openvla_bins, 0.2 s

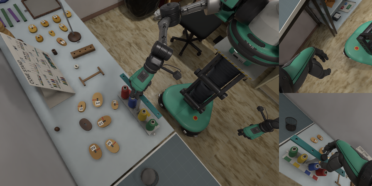R 4 -1 706, -7 39 92, -71 62 -32, 31, tips 15 24 124, 24 70 125, 6 70 125, -10 41 60, -22 41 54. L 688 245 1024, 23 26 94, 89 -45 -9, 30, tips 15 -24 124, 24 -69 125, 7 -69 126, -10 -40 66, -22 -39 59. Base. Camera 1698, 7 -41 -91

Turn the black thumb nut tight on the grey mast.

128 128 127 134 95 53 85 128 128 128 128 128 128 128 128 128 128 129 130 128 128 128 128 128 128 128 128 128 82 128 128 128 128 128 128 128 128 128 128 128 128 128 128 128 128 128 128
